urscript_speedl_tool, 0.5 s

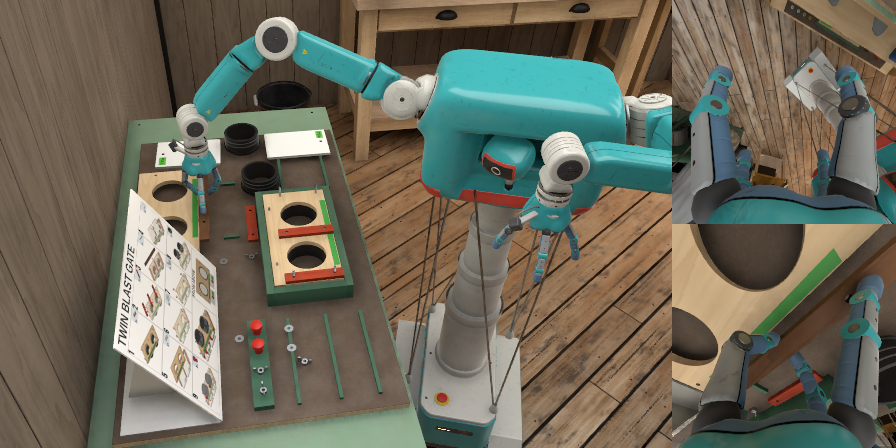R -327 1066 1319, 1 100 1, 99 -1 16, 18, tips 0 -15 122, 89 0 115, 0 16 122, -90 0 114. L 399 841 880, 0 100 0, -98 0 19, 126, tips 0 73 123, 73 0 123, 0 -73 123, -73 0 123. Base. Camera 1135, 1 67 75, 100 -2 0

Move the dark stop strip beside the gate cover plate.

speedl(in_tool([0.001, -0.069, 0.010, 0.00, 0.00, 0.00]), a=5) # right
rq_move(249) # right
set_thumb([0.000, 0.000, 0.000]) # right
set_index([0.000, 0.000, 0.000]) # right
set_middle([0.000, 0.000, 0.000]) # right
set_ring([0.000, 0.000, 0.000]) # right
speedl(in_tool([0.000, 0.000, 0.000, 0.00, 0.00, 0.00]), a=5) # left
rq_move(0) # left
set_thumb([0.000, 0.000, 0.000]) # left
set_index([0.000, 0.000, 0.000]) # left
set_middle([0.000, 0.000, 0.000]) # left
set_ring([0.000, 0.000, 0.000]) # left
set_base([0.000, 0.000, 0.000])
